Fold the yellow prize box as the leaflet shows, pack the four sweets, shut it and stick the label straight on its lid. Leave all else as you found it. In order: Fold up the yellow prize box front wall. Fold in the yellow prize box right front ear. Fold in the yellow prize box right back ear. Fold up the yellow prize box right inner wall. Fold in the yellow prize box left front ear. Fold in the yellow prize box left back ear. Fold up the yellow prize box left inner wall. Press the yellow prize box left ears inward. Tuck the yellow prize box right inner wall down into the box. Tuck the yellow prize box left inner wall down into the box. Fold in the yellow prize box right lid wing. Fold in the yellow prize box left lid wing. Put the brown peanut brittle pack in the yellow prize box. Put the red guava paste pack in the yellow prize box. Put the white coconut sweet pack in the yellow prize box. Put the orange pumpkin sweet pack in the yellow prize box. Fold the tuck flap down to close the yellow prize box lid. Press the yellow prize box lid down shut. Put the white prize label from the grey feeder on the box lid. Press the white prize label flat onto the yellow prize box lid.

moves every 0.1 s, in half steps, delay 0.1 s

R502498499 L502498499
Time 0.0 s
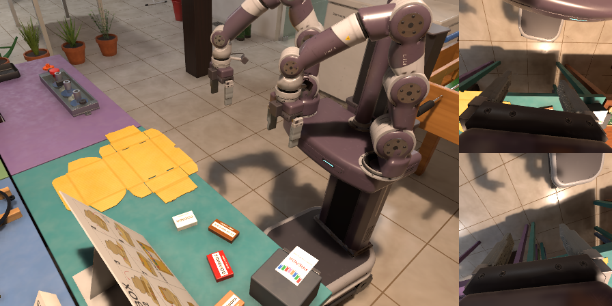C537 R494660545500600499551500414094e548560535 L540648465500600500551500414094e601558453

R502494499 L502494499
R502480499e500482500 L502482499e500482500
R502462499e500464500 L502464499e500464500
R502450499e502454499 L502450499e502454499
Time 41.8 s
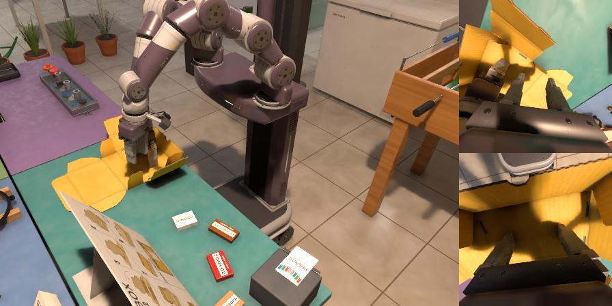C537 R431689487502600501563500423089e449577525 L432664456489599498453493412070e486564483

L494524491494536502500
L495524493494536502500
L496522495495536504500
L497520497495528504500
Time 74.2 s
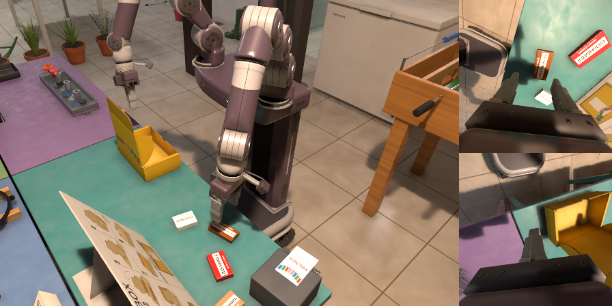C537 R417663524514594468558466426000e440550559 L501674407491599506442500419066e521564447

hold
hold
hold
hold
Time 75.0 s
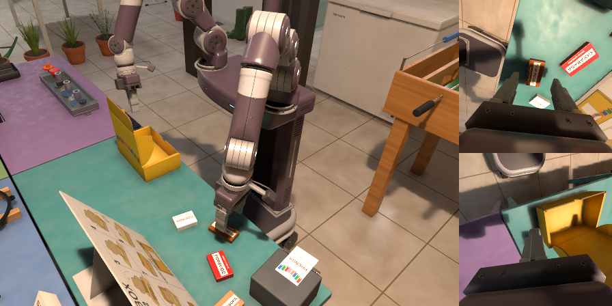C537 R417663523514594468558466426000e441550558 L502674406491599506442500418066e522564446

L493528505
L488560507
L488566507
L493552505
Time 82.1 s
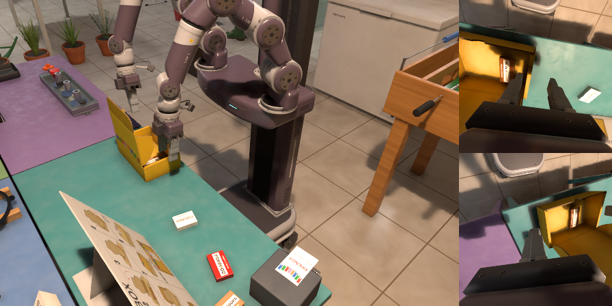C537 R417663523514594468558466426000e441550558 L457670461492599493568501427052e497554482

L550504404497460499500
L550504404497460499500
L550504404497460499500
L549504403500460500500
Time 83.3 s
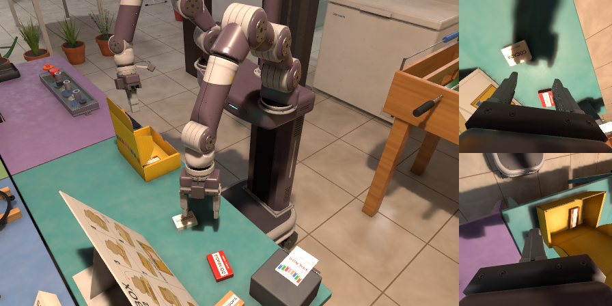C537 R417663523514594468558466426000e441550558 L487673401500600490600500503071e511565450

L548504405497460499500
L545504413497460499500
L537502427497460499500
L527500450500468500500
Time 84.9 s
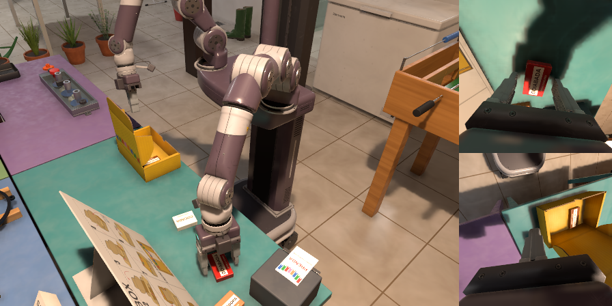C537 R417663523514594468558466426000e441550558 L496689380504599490592500538071e514586435

L501500502
hold
L501498502501500502471
hold
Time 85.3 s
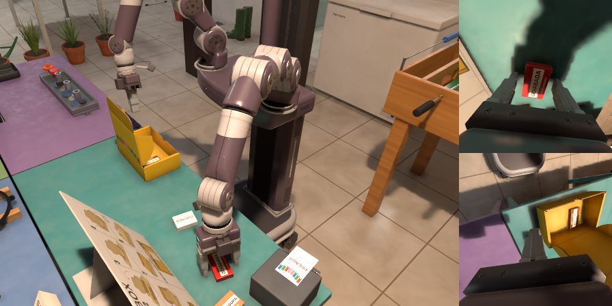C537 R417663523514594468558466426000e441550558 L496689380504599490592500538065e514586435

L501498502500500500500
L501498502500500500496
hold
hold
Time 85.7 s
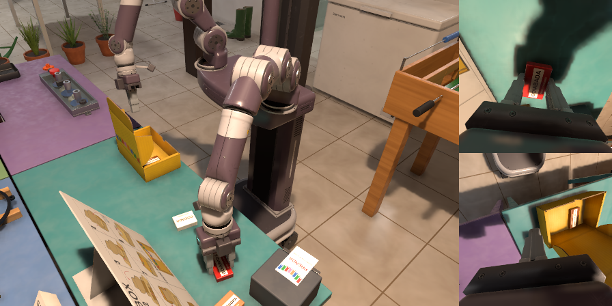C537 R417663523514594468558466426000e441550558 L496689380503599491592500538043e514586435

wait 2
L501492502
L501480502
L501460502
L501438502
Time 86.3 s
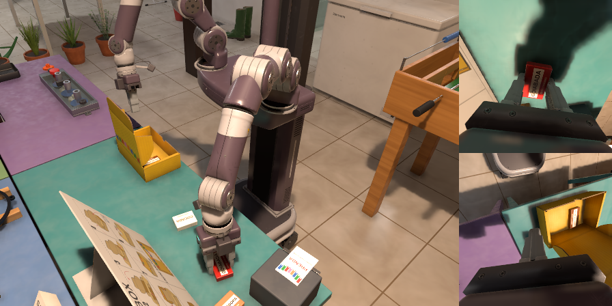C537 R417663523514594468558466426000e441550558 L496687380503599491592500538043e515584436

L501426502
L501430502
L501448502
hold
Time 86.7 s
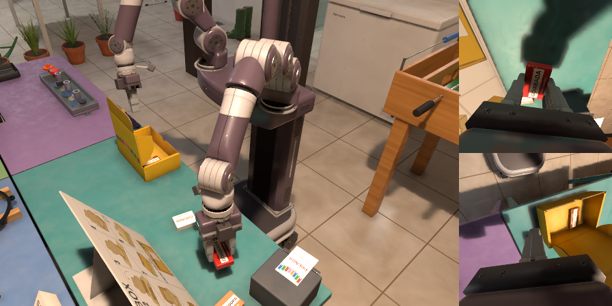C537 R417663523514594468558466426000e441550558 L496672380503599490592501538043e516576439

L501494502
hold
hold
L491496525500514500500
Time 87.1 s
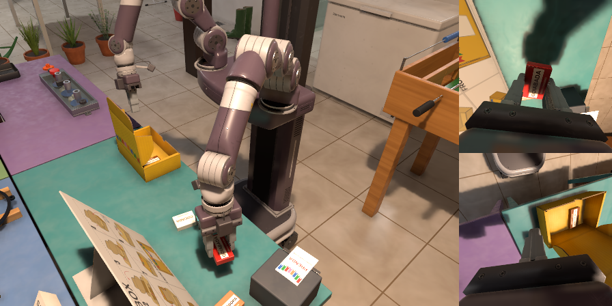C537 R417663523514594468558466426000e441550558 L496672380503600491593500537043e516575439

L480496553500526500500
L469494579499532498500
L463492595500532500500
Re500502500 L461494602500532500500e477452546
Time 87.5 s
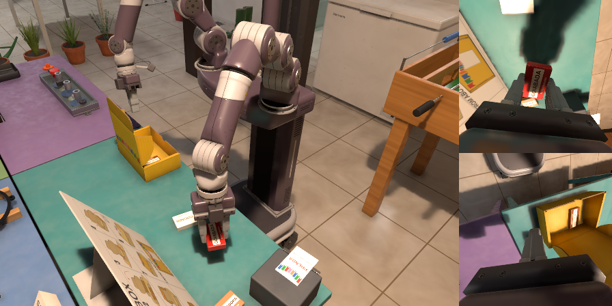C537 R417663523514594468558466426000e441550558 L491671395502599489598500518043e513567447

L461494602503530501500
L461496602503532501500
L459494601502532499500
L459494603502532499500
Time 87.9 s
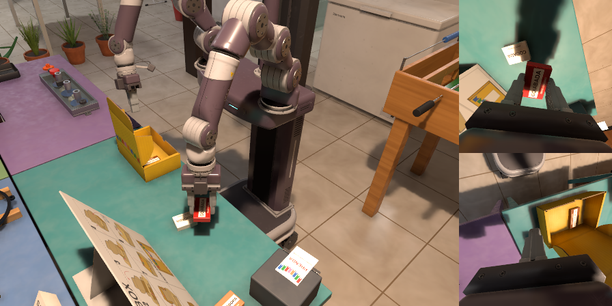C537 R417663523514594468558466426000e441550558 L482671415500599489600500495043e508559458

L459494603503532501500
L461496602501532502500
L460496600500532500500
L460494600502532499500
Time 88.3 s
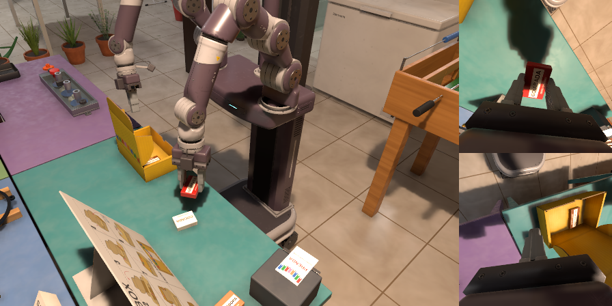C537 R417663523514594468558466426000e441550558 L472670439497599489595499469043e504555469

L460494600503532501500
L461496602503530501500
L459496601503532501500
L453496598503532501500
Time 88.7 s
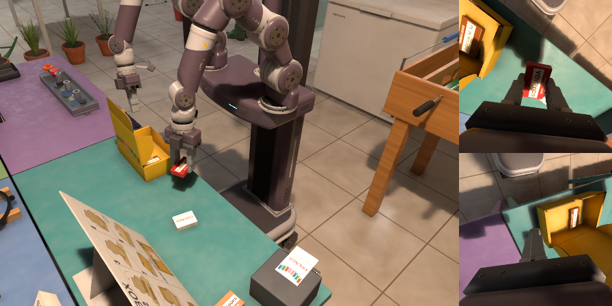C537 R417663523514594468558466426000e441550558 L465669457495599490587500451043e500552480

L447496594503532501500
L441498590500532500500
L435500586500532500500
L430500584503532501500
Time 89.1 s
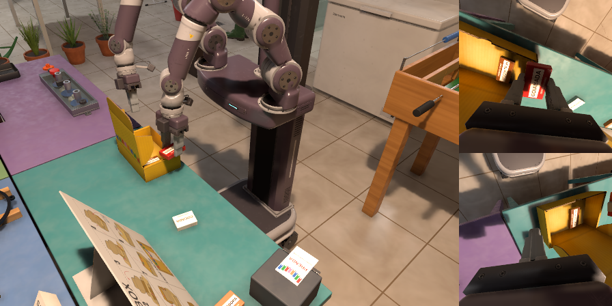C537 R417663523514594468558466426000e441550558 L453669476493599491574499432043e494553491

L428500583503530501500
L423502576501522502500
L418508565501512502500
L416526538
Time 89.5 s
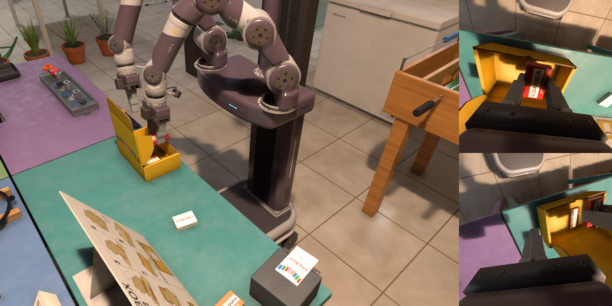C537 R417663524514594468558466426000e441550558 L435670493492599493561499421043e486559499

L421546512
L446558500
L476558499
L494552500
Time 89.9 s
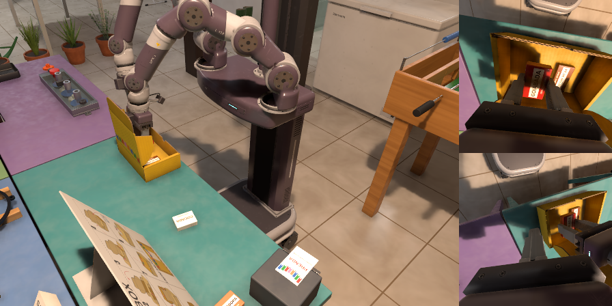C537 R417663523514594468558466426000e441550558 L425681494493599493561499421043e476571500

L500542500501500502500
L502530499
L502518499
L502508499
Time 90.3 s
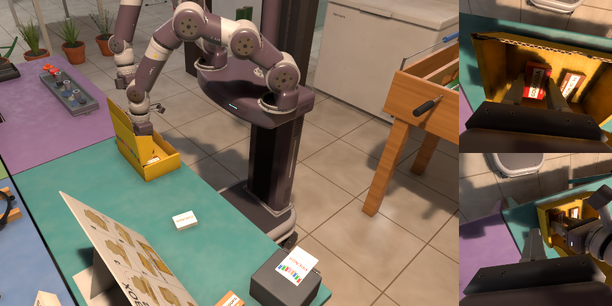C537 R417663524514594468558466426000e441550558 L425688494492599494561500421043e473576500

L502502499500500500514
hold
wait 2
L503496501
L503486501
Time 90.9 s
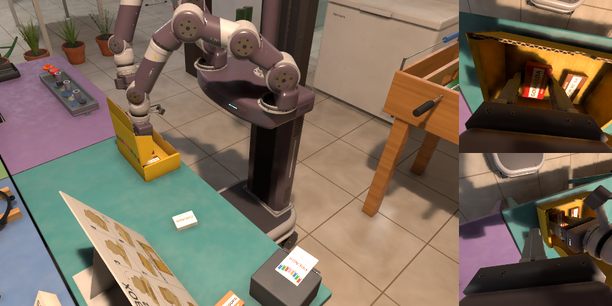C537 R417663524514594468558466426000e441550558 L425689494492599494561500421057e473576500

L504472500
L508450499500502500500
L513430501500504500500
L536424514500506500500
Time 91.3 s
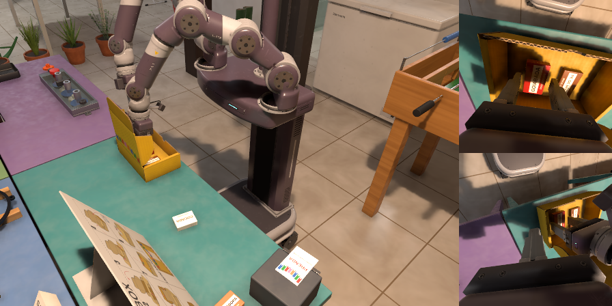C537 R417663524514594468558466426000e441550558 L426681494492599494561500420057e477569500

L559432517500506500500
L575454494500506500500
L579478460500506500500
L575492433502506499500
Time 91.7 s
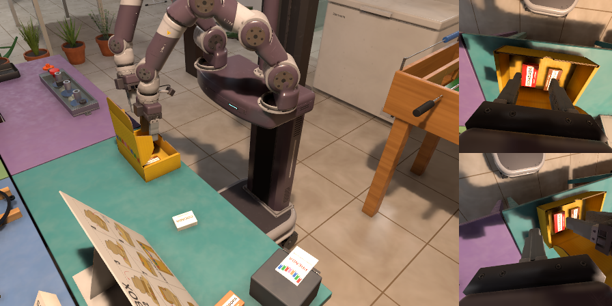C537 R417663524514594468558466426000e441550558 L438669494491599494557500418057e488557499

L572498422501506497514
L569500420499506498500
L567502421499506498500
L563502416499506498500
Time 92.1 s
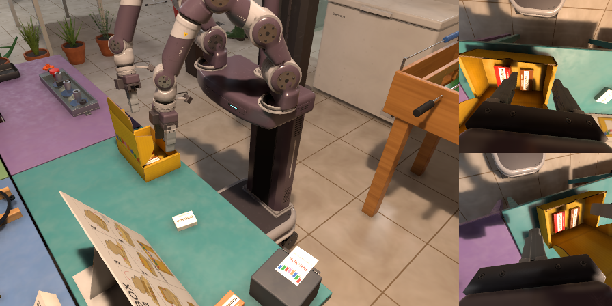C537 R417663523514594468558466426000e441550558 L452669478491599495553501415071e495553490

L557504410497504499500
L546506406498504501500
L537506403500506500500
L531506399499506498500
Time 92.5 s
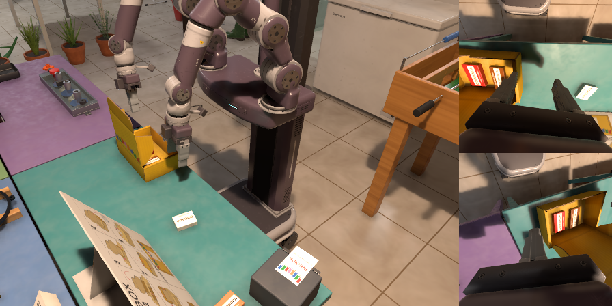C537 R417663523514594468558466426000e441550558 L463670459490599496550501413071e500553478

L530508397497506499500
L528508398497506499500
L529508400497506499500
L529508400498504501500
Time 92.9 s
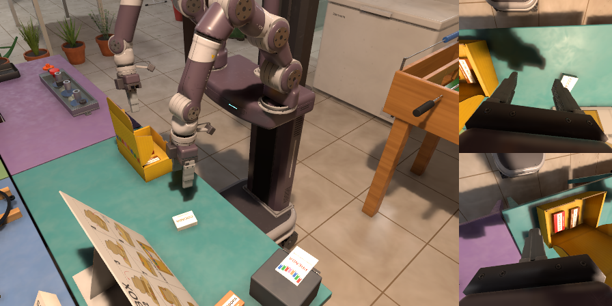C537 R417663523514594468558466426000e441550558 L469672436491600496545501411071e503558466

L528508403498504501500
L524506415498506501500
L518504432497506499500
L510502461
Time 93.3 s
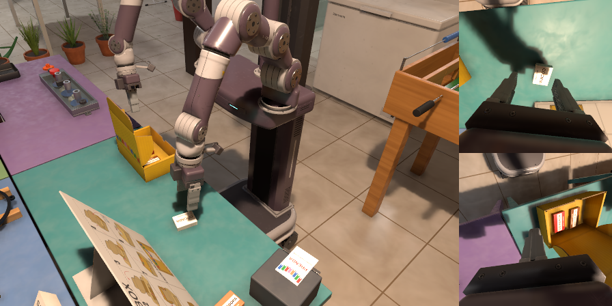C537 R417663523514594468558466426000e441550558 L473673420490599497542501409071e506563456

L505500485
hold
hold
L490532502500496500500
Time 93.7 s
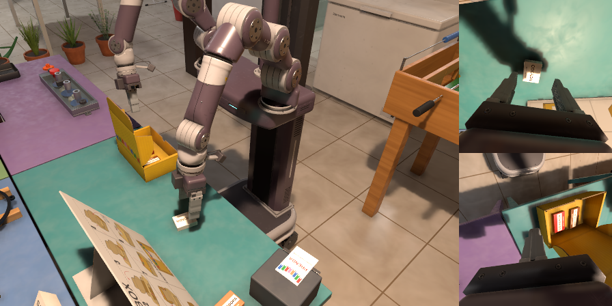C537 R417663523514594468558466426000e441550558 L474674416491599496541500409071e507563455

L482562503500494500500
L485566500
L493552499
L498536501
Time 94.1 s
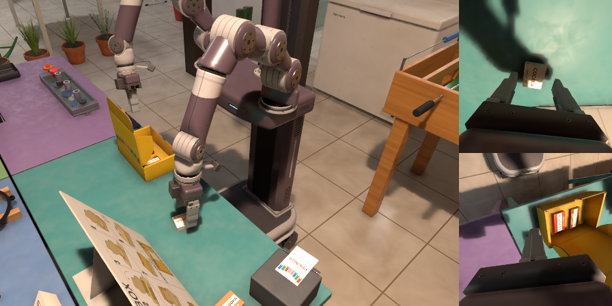C537 R417663523514594468558466426000e441550558 L471686416491600496544500410071e502572451

L498520501
hold
L501502502
L501500502500500500470
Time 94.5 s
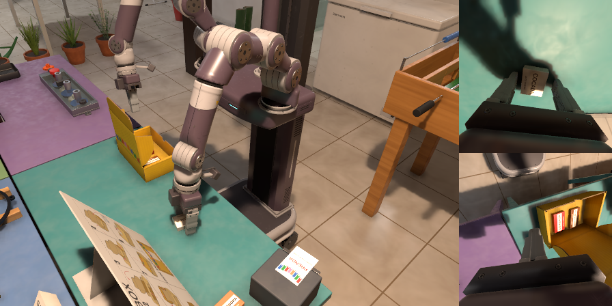C537 R417663523514594468558466426000e441550558 L471689416491599496544500410071e501575450

hold
hold
hold
hold
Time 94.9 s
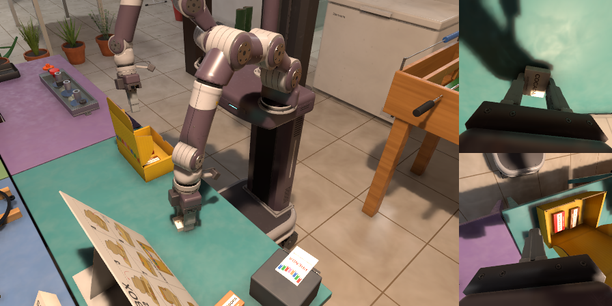C537 R417663523514594468558466426000e441550558 L471689416491600496544500410044e501575450

L503496501498500501496
hold
L501486502
L501472502
L500448500
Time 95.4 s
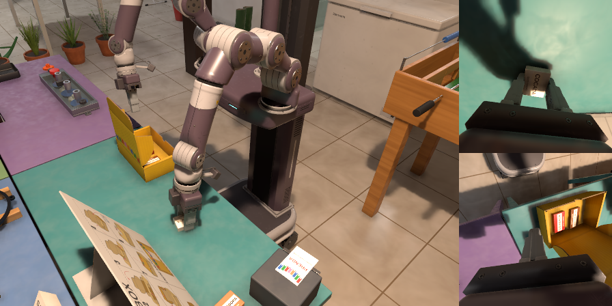C537 R417663523514594468558466426000e441550558 L471688416491599495544500410044e501572451

L502432499
L503428501
L501438502
L501462502
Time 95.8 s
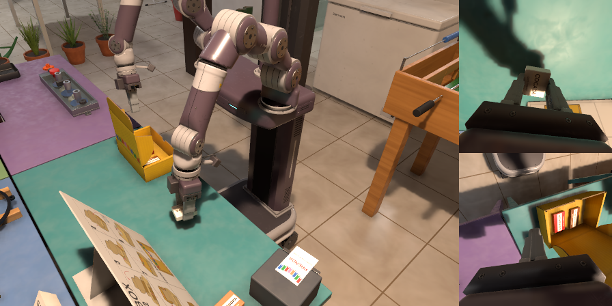C537 R417663523514594468558466426000e441550558 L471675416490599495544499410044e505564456

hold
hold
hold
hold
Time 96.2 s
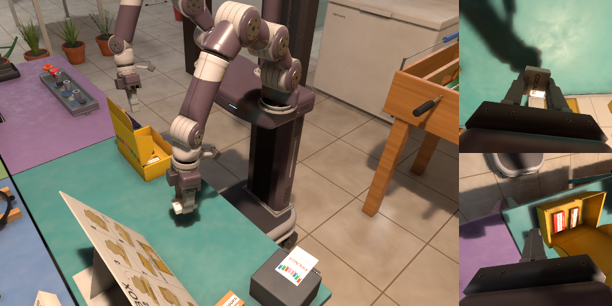C537 R417663523514594468558466426000e441550558 L471672416491599495544500410044e505563456

hold
L492498523500496500500
L481496549500492500500
L471494574500492500500
L467494589501492502500
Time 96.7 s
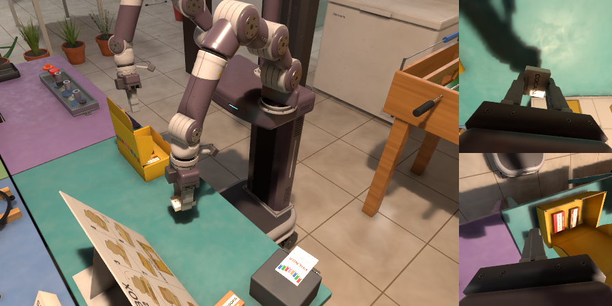C537 R417663523514594468558466426000e441550558 L468672422491599494547499412044e503561461

Re500500500 L463496597501494502500e473478545
L463494597502494499500
L463496595502492499500
L463496595503492501500
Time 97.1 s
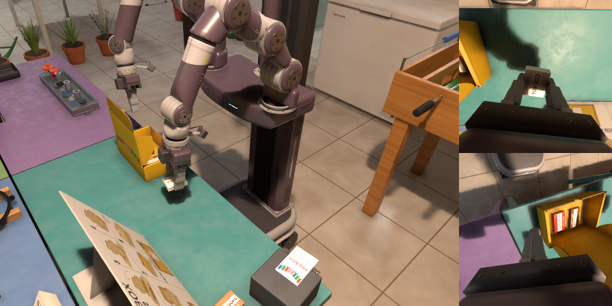C537 R417663523514594468558466426000e441550558 L460671445492599494552499415044e498557472

L465496596501492502500
L465494596501492502500
L463494595503492501500
L463496595502494499500
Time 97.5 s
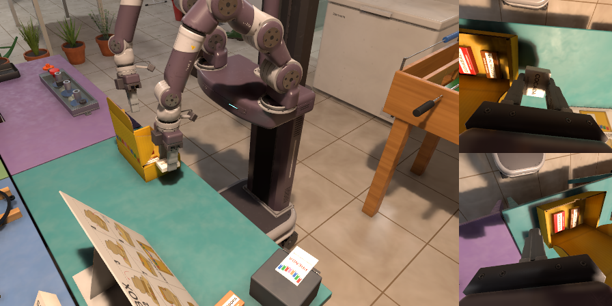C537 R417663524514594468558466426000e441550558 L452670464491599493557500418044e493555483

L461496595502494499500
L458498588501492502500
L447512556
L439526520503498501500
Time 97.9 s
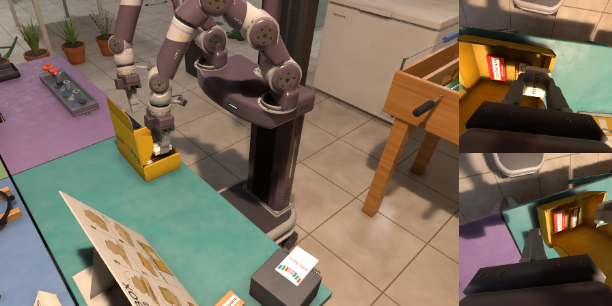C537 R417663524514594468558466426000e441550558 L444670481492599493561499421044e488558493

L455542496
L480550487
L496548489
L500540496
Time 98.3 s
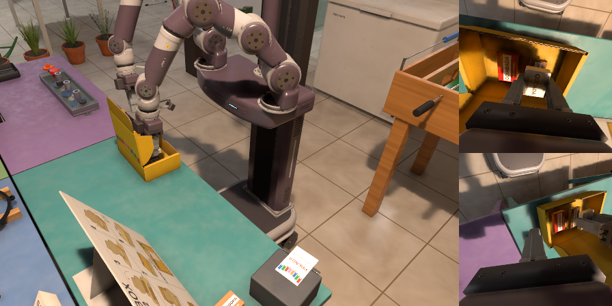C537 R417663523514594468558466426000e441550558 L436680480492599494561500421044e480566491

L502528499
L502518499
L502508499
L502502499500500500513
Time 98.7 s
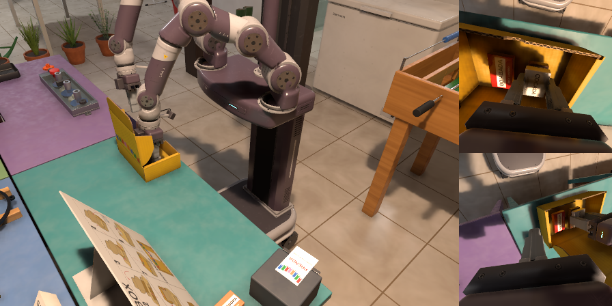C537 R417663524514594468558466426000e441550558 L436685480492599494561500421044e478569491

hold
hold
hold
L503496501
L503486501
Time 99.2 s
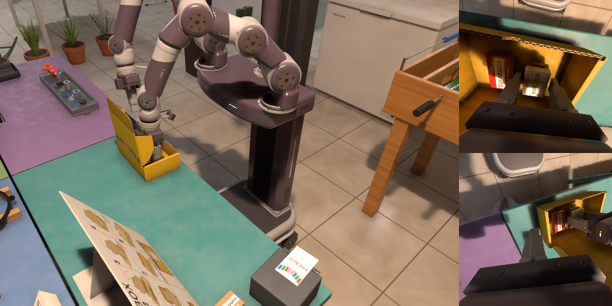C537 R417663524514594468558466426000e441550558 L436685480492599494561500421057e478569491

L503472503
L510450509498498501500
L520432518497498503500
L545436510497498503500
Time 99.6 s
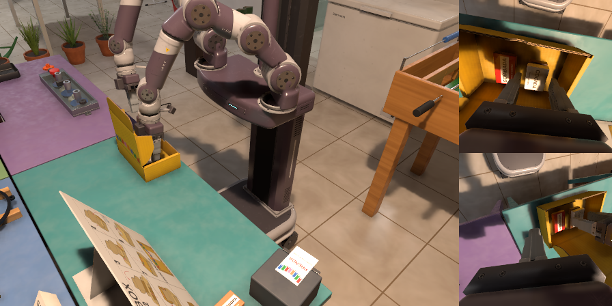C537 R417663524514594468558466426000e441550558 L438674482490599492562500421057e484562493

L568452492497496503500
L572476454
L562492419498496501500
L554502399498496501500
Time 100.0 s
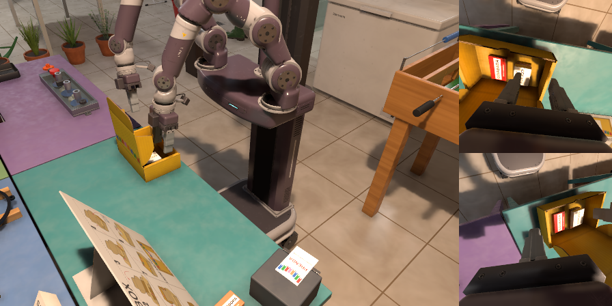C537 R417663524514594468558466426000e441550558 L451669474488599491563500423057e494554489

L551504396496498501500
L551504397496498501500
L551502397495496504500
L553502395
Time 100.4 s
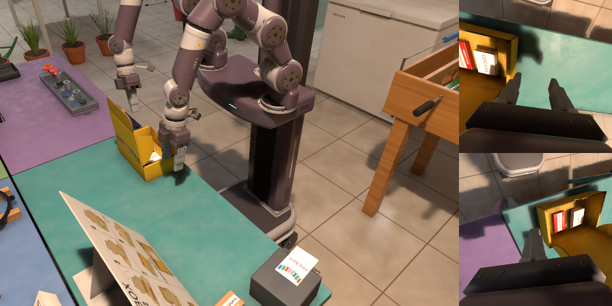C537 R417663523514594468558466426000e441550558 L460670452486598489565501424057e499554477

L553504395496498501514
L551504396496496501500
L551502396494496502500
L553502395494496502500
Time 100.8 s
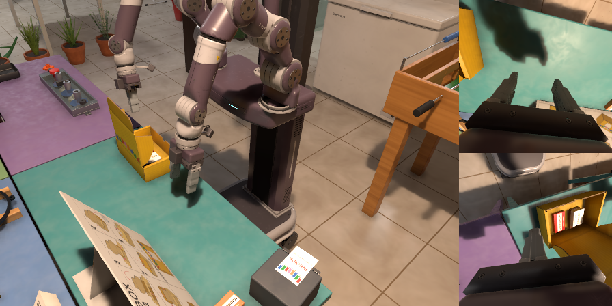C537 R417663523514594468558466426000e441550558 L471671431485598487566500425071e506556466

L553504395494496502500
L551504396495498504500
L551504396495498504500
L553502397496496501500
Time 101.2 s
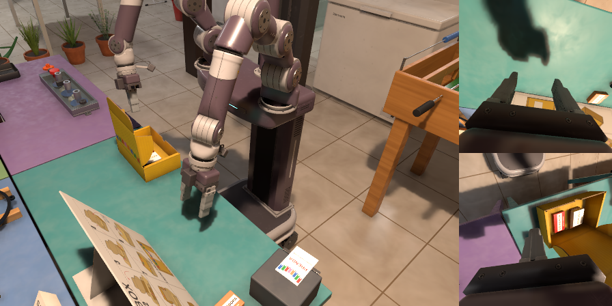C537 R417663523514594468558466426000e441550558 L481672409482597485568501426071e513560454

L553502397496496501500
L551504397494496502500
L551504396494496502500
L551504396494498502500
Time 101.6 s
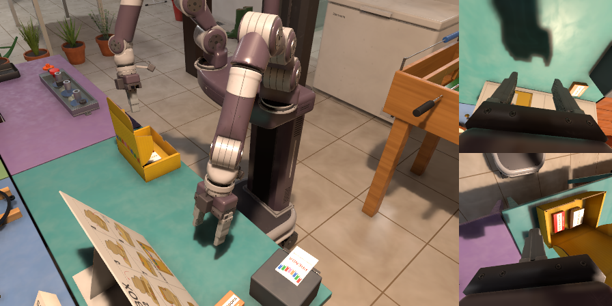C537 R417663523514594468558466426000e441550558 L492673385481597482570500428071e519567444

L551502396495498504500
L551502397497496503500
L550502400494496502500
L545504413494496502500
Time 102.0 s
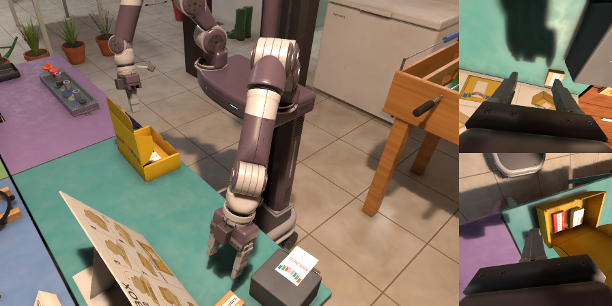C537 R417663523514594468558466426000e441550558 L501673366479596480571501429071e526579434

L535502432
L520500464496498501500
L508498488
hold
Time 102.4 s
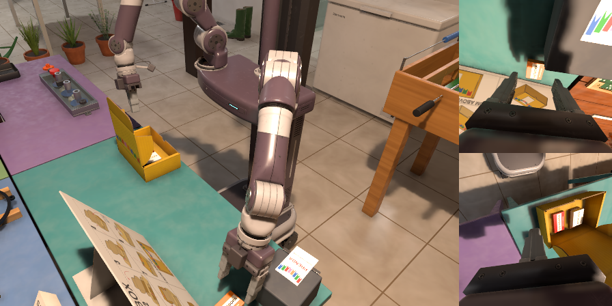C537 R417663523514594468558466426000e441550558 L506674357478595478572500430071e529586430

L501498502
L500504500
L493530494500498500500
L487556488
